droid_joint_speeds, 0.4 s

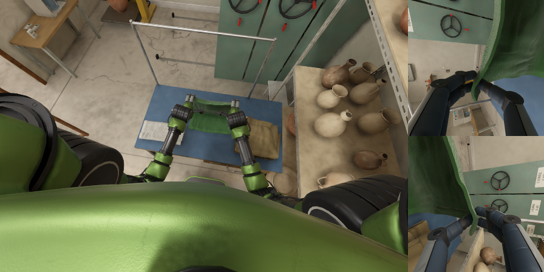R joints -23 -5 104 -12 -72 24, 590 -83 1057, 94 0 -35, 35 0 94, 0, tips 0 -8 142, 12 6 144, -12 8 144. L joints -11 -8 106 -6 -69 11, 589 161 1050, 94 0 -35, -35 0 -94, 0, tips 0 6 141, 12 -7 144, -12 -6 144. Torso joints 821. Base. Camera 88 9 1800, 35 6 -94, 16 -99 0

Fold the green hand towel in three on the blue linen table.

[-0.07, -0.13, -0.08, 0.04, 0.02, 0.09, 1.00, 0.000, 0.000, 0.000, 0.000, 0.000, 0.000, 0.000, 0.000, 0.000, -0.02, -0.13, -0.08, 0.03, 0.02, 0.03, 1.00, 0.000, 0.000, 0.000, 0.000, 0.000, 0.000, 0.000, 0.000, 0.000, 0.000, 0.000, 0.000, 0.000]
